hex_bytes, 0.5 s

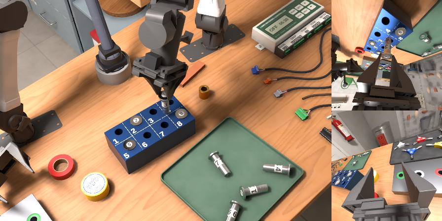R -365 780 426, 80 20 -56, -59 18 -78, 75. L -56 760 639, -26 88 -40, 83 -1 -56, 29. Camera 907, -6 79 61, 100 7 0

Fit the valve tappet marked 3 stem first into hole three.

80080180080080080000080365687F8147FE80BBF3
